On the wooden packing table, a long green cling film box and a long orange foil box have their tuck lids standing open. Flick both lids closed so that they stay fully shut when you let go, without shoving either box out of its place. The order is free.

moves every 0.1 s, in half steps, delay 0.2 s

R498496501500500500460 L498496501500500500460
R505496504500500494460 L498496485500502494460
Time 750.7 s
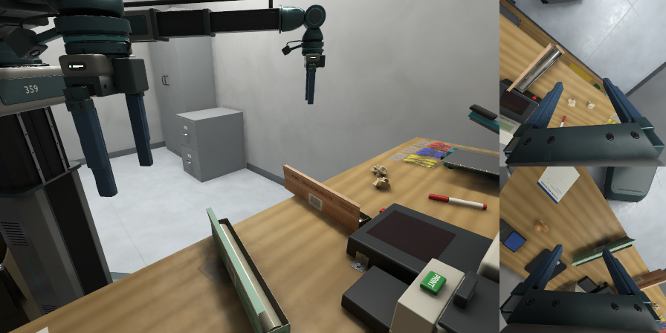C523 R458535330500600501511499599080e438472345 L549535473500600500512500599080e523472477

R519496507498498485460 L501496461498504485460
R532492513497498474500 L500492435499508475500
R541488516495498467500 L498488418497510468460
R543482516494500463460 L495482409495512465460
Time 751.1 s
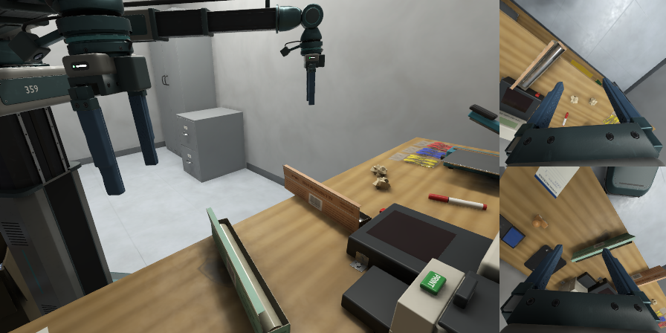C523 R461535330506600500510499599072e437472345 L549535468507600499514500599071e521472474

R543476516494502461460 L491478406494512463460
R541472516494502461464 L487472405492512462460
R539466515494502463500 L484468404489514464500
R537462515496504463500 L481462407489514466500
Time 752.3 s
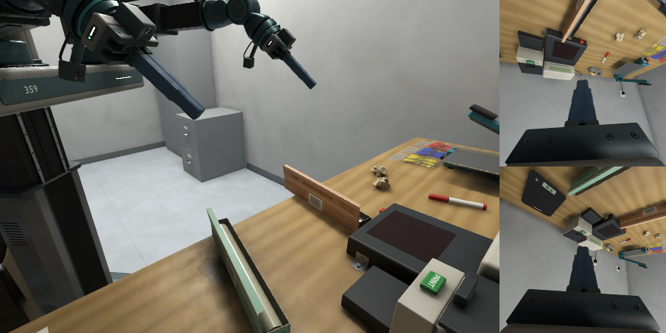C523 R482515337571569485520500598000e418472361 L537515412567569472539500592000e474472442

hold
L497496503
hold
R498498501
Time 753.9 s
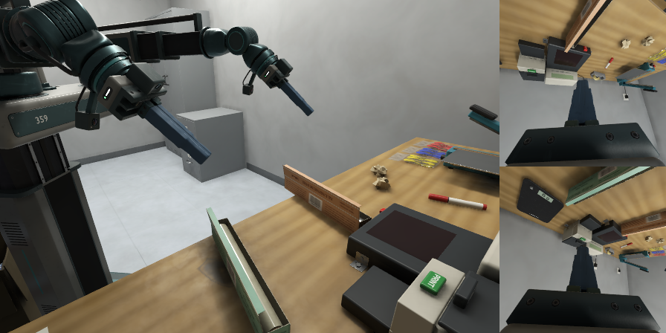C523 R483533337571569486520500598000e418489362 L536533411566569471540500592000e472489441

R498548501e500546500 L498548501e500546500
R498548501e500546500 L498548501e500546500
R498548501e500546500 L498548501e500546500
R498548501e502546501 L499548502e502546501
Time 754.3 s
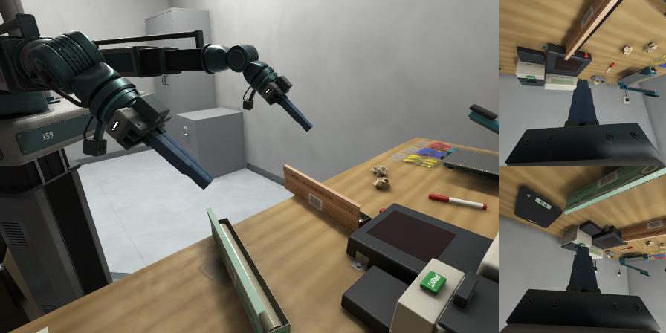C523 R482543337571569486520500598000e418498362 L536543411567569471540500592000e472498441

R498550501e502546501 L499548502e502546501
R498552501e504546499 L498552501e502546501
R499552502e502546501 L498552501e502546501
R499550502e502546501 L498550501e500546500
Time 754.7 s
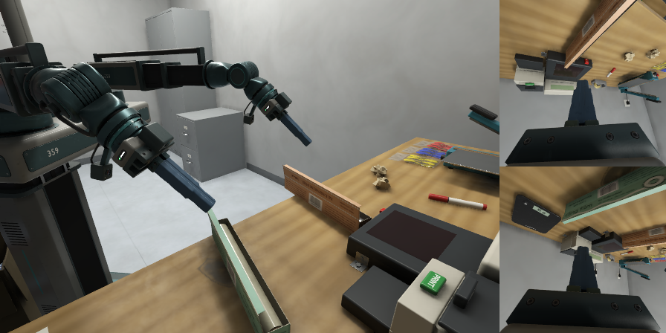C523 R482553337571569485520500598000e418508362 L536553411567569471540500592000e472508441

R498548501e500546500 L498546501e499546502
R498548501e500546500 L498548501e500546500
R498550501e502546501 L498550501e502546501
R498548501e502546501 L499548502e502546501
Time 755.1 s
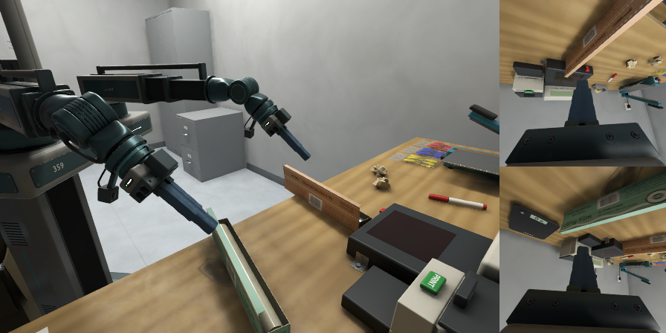C523 R482563337571569486520500598000e418518362 L536563411567569471540500592000e472518441

R498548501e500546500 L499548502e500546500
R498550501e502546501 L498550501e502546501
R499550502e502546501 L498550501e500546500
R499546502e500546500 L498546501e499546502
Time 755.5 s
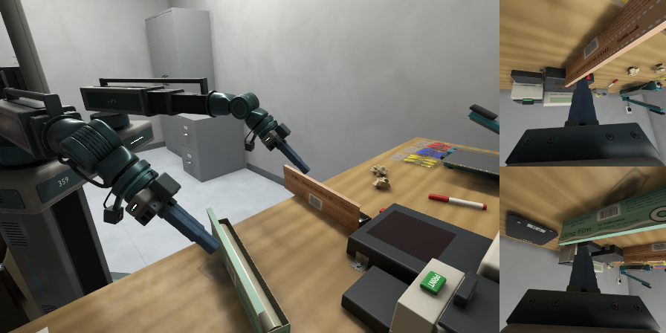C523 R482573337571569485520500598000e418528362 L536573411567569471540500592000e472528441

R498540501e498546501 L498540501e495546503
R498530501e495538503 L498528501e495538503
R498518501e498524501 L498518501e498524501
R498506501e500510500 L499506502e500510500
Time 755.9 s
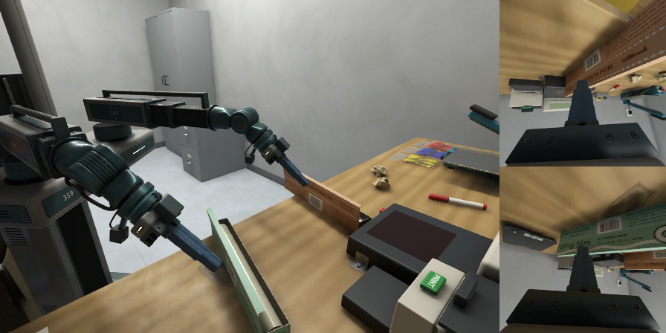C523 R482582337572568485520500598000e418538362 L536582411567568471540500592000e472538441

hold
hold
R501496502 L501496504
R520496510 L517496513501500498500
R541494518501500498500 L533494522
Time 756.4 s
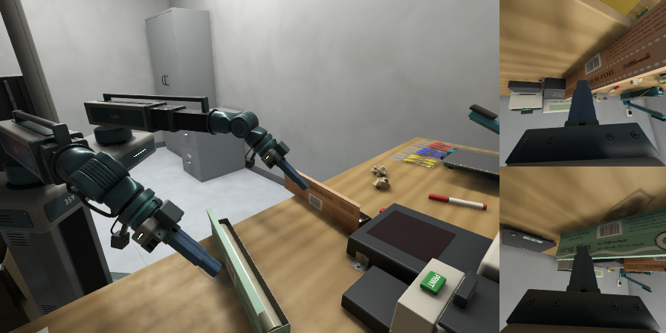C523 R482584337572567485520500598000e417542362 L536584411568567471540500592000e471542441

R552496523500500500500 L543498525
R550502522499500502500 L543502525501500502500
R543510518502500509500 L538510521502500507500
R533518516503500513500 L531518517505500512500
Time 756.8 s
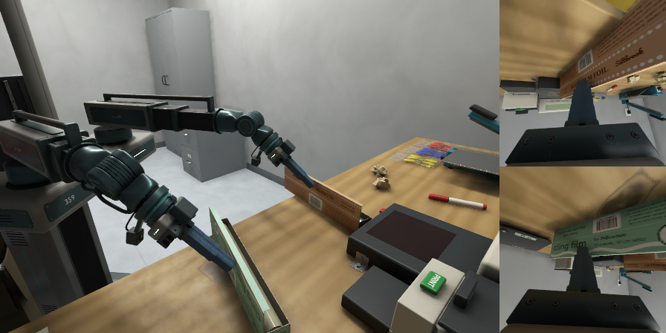C523 R489584340573567485520500598000e423542364 L542584414568567471540500592000e477542444

R524522511504500516500 L521522512506500516500
R514524508503500518500 L512524508506500516500
R505520504504500516500 L503520503506500514500
R499516502503500513500 L499516502507500512500
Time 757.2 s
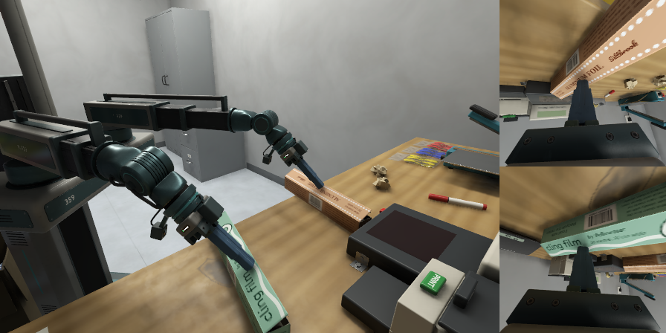C523 R497588343567573486520500598000e434542365 L549588418562573473540500592000e487542445

R498510501502500509500 L499510502504500509500
R499506502500500506500 L499508502502500507500
R499506502501500504500
hold
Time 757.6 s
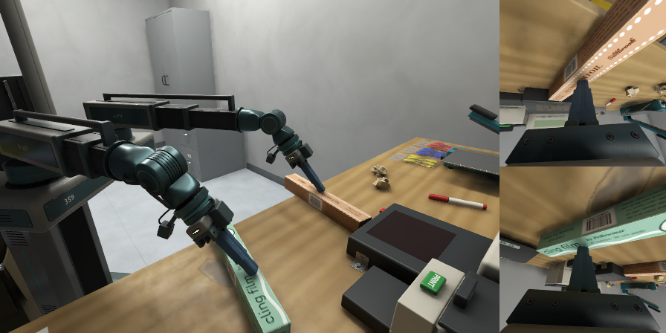C523 R498591344560579487520500598000e439541364 L550591418556579476540500592000e492541444

hold
R500492500500500494500 L499494502497500495500
R498476501497500482540 L498478501494500484540
R496454501494500471540 L495456503489500472540
R489438503493500465540 L491438504486500467540
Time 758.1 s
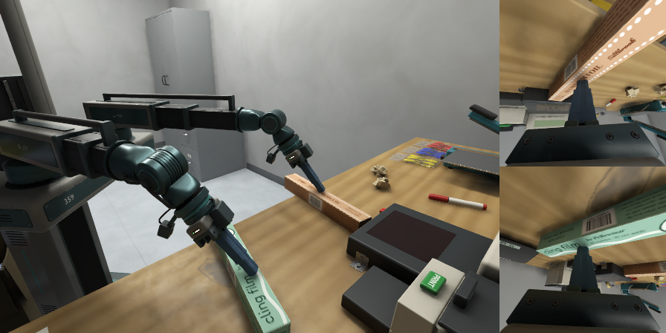C523 R498591344561579487520500598000e438542364 L550591418557578475540500592000e491542444

R486430504492500460540 L488430505485500465540
R486426504491500460540 L483428508483500464540
R493424502490500462540 L479424509483500464540
R502426499491500464540 L476424512485500465532
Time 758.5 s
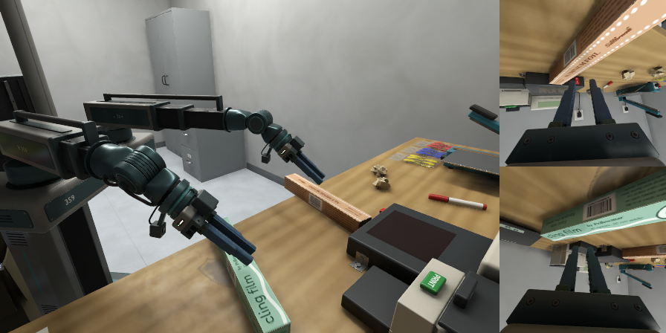C523 R497581344577562484520500598023e427542367 L549581419572562469540500592034e480542448

R511436497494500469528 L476436510487500471500
R513452497496500478500 L481452509491500479500
R509472498497500487500 L488472505495500488500
L495488503
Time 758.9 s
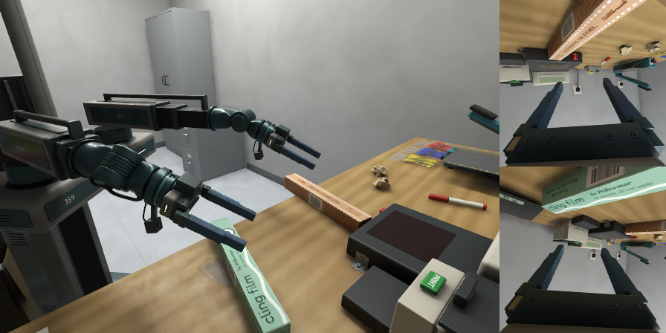C523 R497567344590540481520500598080e420542369 L544567421584540463540500592080e468542454

R499494502
hold
hold
hold
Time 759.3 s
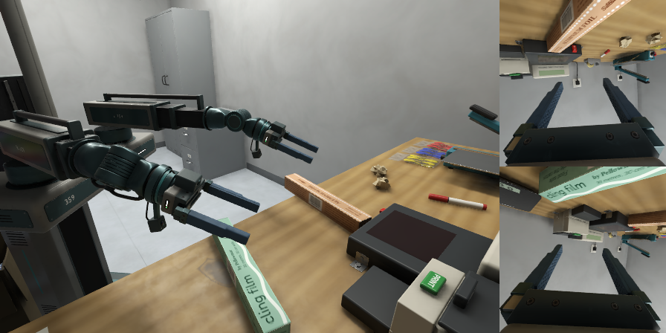C523 R499564344592535481520500598080e420542369 L543564421586535463540500592080e466542455

L498496501
R497496503 L497496503
hold
hold
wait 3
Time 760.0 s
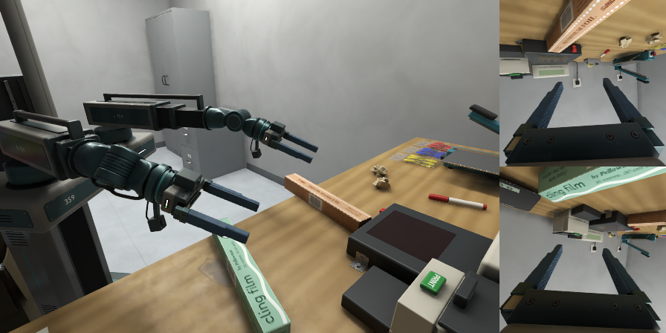C523 R498563344592534481520500598080e420542369 L543564421586534463540500592080e466542455

hold
hold
hold
hold
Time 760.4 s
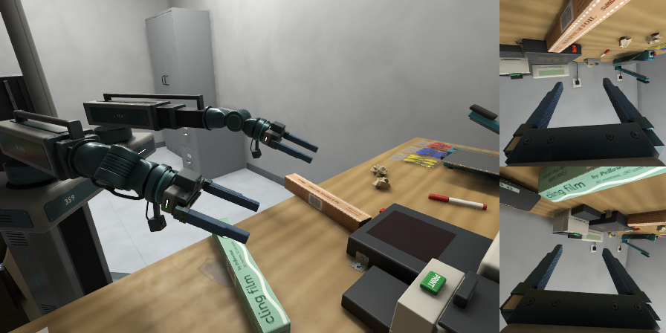C523 R499563344592534481520500598080e420542369 L543564421586534463540500592080e466542455

hold
hold
hold
hold
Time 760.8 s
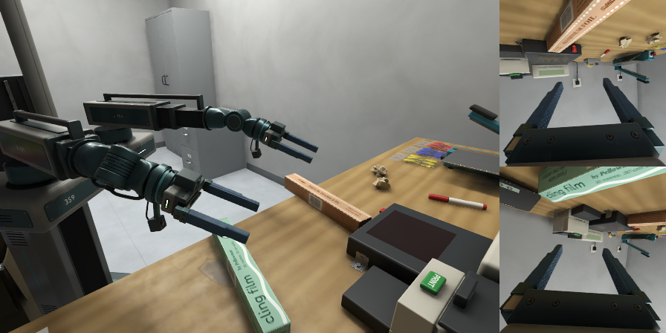C523 R499563344592534481520500598080e420542369 L543564421586534463540500592080e466542455

done
